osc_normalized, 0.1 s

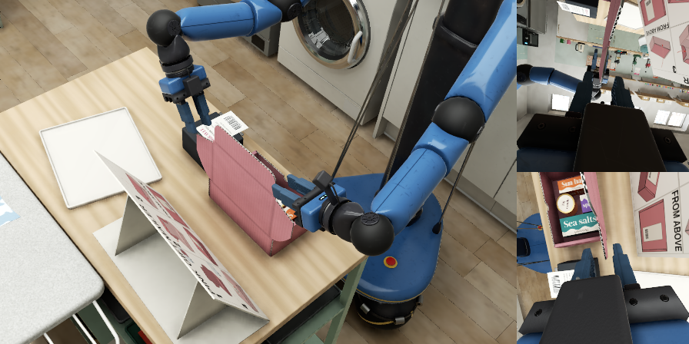R 685 -153 1083, 0 50 -87, 100 0 0, 30. L 684 128 1130, 0 -94 -34, 100 0 0, 30. Base. Camera 1276 626 2072, -46 -45 -76, -75 66 7

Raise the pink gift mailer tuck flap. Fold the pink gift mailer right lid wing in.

[0.000, 0.017, -0.029, -0.004, -0.009, 0.007, 0.37, -0.003, -0.032, -0.017, 0.000, 0.000, 0.007, 0.36, 0.000, 0.000, 0.000]
